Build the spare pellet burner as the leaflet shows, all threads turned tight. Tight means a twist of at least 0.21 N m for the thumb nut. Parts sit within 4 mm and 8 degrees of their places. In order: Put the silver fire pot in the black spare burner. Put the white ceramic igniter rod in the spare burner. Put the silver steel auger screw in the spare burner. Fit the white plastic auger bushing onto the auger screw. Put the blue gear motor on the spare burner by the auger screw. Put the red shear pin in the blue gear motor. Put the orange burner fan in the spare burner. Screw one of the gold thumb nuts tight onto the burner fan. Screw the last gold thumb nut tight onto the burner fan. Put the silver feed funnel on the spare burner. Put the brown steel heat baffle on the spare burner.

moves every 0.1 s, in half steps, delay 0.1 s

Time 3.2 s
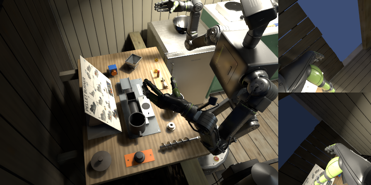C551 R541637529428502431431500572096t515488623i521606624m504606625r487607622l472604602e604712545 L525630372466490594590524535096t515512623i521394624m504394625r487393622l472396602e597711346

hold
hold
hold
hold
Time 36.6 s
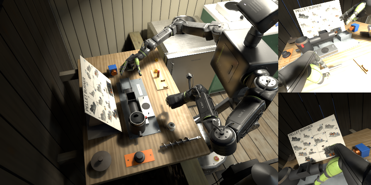C551 R491703455492553416401502511096t515488623i523604625m506606626r490540566l479539559e573678547 L549724407491591540597500524006t515470624i516443626m506455563r490457556l478458550e590665323

L476498391
L464500396t504481494i503516494m500500499
R502498500 L454500399500498500500
L447498400e555478473
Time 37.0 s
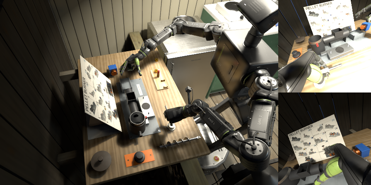C551 R491703454492553416401502511096t515488623i523604625m506606626r490540566l479539559e573678547 L542724388491591540597499524006t516470624i516443626m507455563r490457556l478458550e609660311

L445498400500498502500e542478482
L445498402e529480487
L445502404
L443508406500498500500
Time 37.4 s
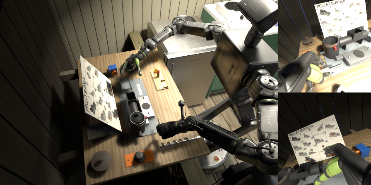C551 R491703454492553416401502511096t515488623i523604625m506606626r490540566l479539559e573678547 L530724366490591540597500525006t516470624i516443626m507455562r490457556l478458550e616655308

L442514412
L443522426
L444524440
L452522461
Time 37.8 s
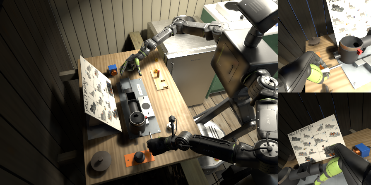C551 R491703454492554416401502511096t515488623i523604625m506606626r490540566l479539559e573678547 L518729349490591541597499525006t516470624i516443626m507455562r490457556l478458550e612654309

L464516480
L477510492
L488506497e481500508
Le487498505
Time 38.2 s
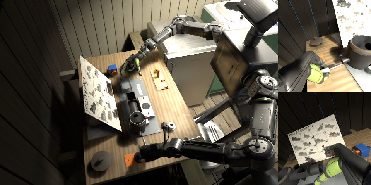C551 R491703454492553416401502511096t515488623i523604625m506606626r490540566l479539559e573678547 L512732346490591540597499525006t516470624i516443626m507455562r490457556l478458550e606655312

L500498500500498502500
hold
hold
hold
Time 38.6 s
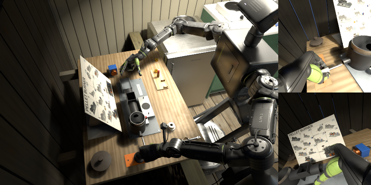C551 R491703454492553416401502511096t515488623i523604625m506606626r490540566l479539559e573678547 L511732346489591540597500526006t516470624i516443626m507455562r490457556l478458550e606655312

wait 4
L504498504
hold
hold
hold
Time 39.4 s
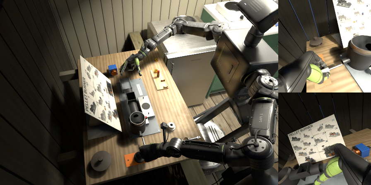C551 R491703454492553416401502511096t515488623i523604625m506606626r490540566l479539559e573678547 L511732346489591540597500526006t516470624i516443626m507455562r490457556l478458550e606655312

L498496500
L496494500
L494494499
L496496500
L498496502
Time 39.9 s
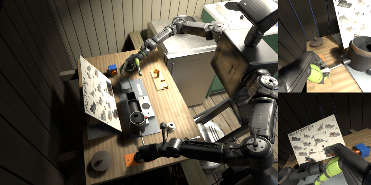C551 R491703454492553416401502511096t515488623i523604625m506606626r490540566l479539559e573678547 L510731346489591540597500526006t516470624i516443626m507455562r490457556l478458550e605655312

hold
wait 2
L502498502
L499500506
L499500514
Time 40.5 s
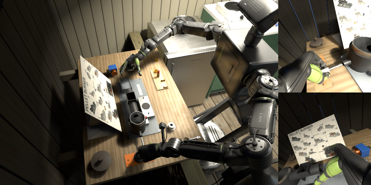C551 R491703454492553416401502511096t515488623i523604625m506606626r490540566l479539559e573678547 L510731346489591540597500526006t516470624i516443626m507455562r490457556l478458550e605655313

L498498520
L497498528
L495498536
L492496539e475500514
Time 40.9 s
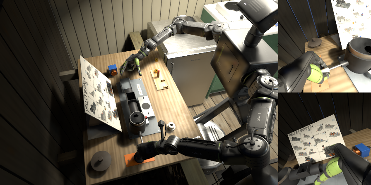C551 R491703454492554416401502511096t515488623i523604625m506606626r490540566l479539559e573678547 L508732351489591540597500526006t516470624i516443626m507455562r490457556l478458550e602656314

L494498540e475498514
L495498536
L495496530
L498496520
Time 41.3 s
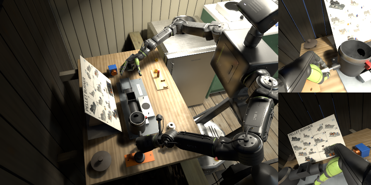C551 R491703455492553416401502511096t515488623i523604625m506606626r490540566l479539559e573678547 L506732358489591540597500526006t516470624i516443626m507455562r490457556l478458550e598656316

L501498512
L501498506
hold
L502498502
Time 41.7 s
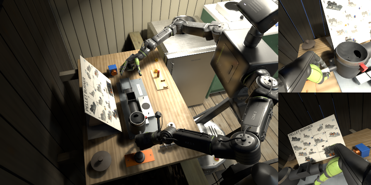C551 R491703454492553416401502511096t515488623i523604625m506606626r490540566l479539559e573678547 L506732361489591540597500526006t516470624i516443626m507455562r490457556l478458550e598656317

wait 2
Lt502486496i502512496
Lt500495499i500504499
Lt500501500i500499500
Lt500503500i499497500
Lt501505500i500495500
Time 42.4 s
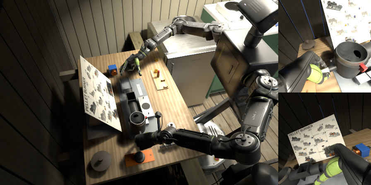C551 R491703454492553416401502511096t515488623i523604625m506606626r490540566l479539559e573678547 L506731361489591540597500526009t515472625i516440626m507455562r490457556l478458550e598656317

Lt500512500i499485499m500501505r500502504l500502504
Lt500508500i499487499m500501504r500501503l500501503
Lt499503500i499492500m500501507r500502507l501502506
Lm500500506r500501504l501501502
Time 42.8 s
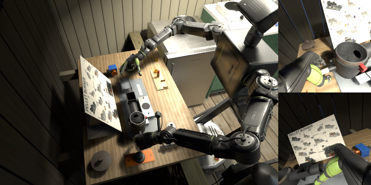C551 R491703454492553416401502511096t515488623i523604625m506606626r490540566l479539559e573678547 L506732361489591540597500526024t515480625i515427625m507456567r490458560l478460554e598656317

Li500501500m500500506r500500504l501502503
Lm500500504r500500502l501501503
Lr500500502
L502496500r500500502
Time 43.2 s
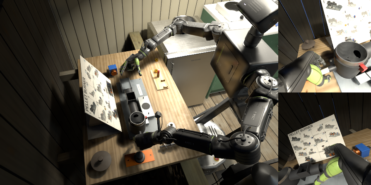C551 R491703454492553416401502511096t515488623i523604625m506606626r490540566l479539559e573678547 L506732361489591540597500526022t515479625i515428625m507457573r490459564l479461558e598656317

L504490498m500500501r500500502l500500501
L504484496r500501501
L505470490r500501501
L505458486500500498500
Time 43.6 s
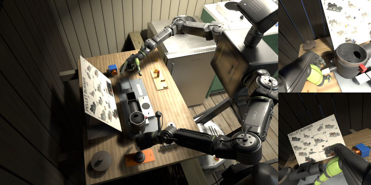C551 R491703454492553416401502511096t515488623i523604625m506606626r490540566l479539559e573678547 L506728360489591540597500526022t515479625i515428625m507457574r490460566l479462559e599655316

L505456488
L505468494
L504482498
hold
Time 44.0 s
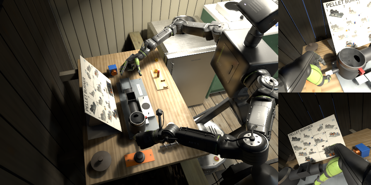C551 R491703454492553416401502511096t515488623i523604625m506606626r490540566l479539559e573678547 L507722358490591540597499526022t515479625i515428625m507457574r490460566l479462559e601651315

hold
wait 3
Lt500503500i500495501m499500504
Lt500513502i501484502m499495523
Lt500525501i504477501m498472544
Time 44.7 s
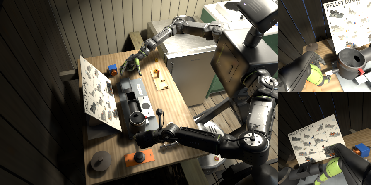C551 R491703454492553416401502511096t515488623i523604625m506606626r490540566l479539559e573678547 L507722358490591540597499526028t515483625i515422627m507457581r490460566l479462559e601651315

Lt500528498i507476498m498449544
Lt500521497i506482497m499449527
Li505489498m503463508
Lm502481501
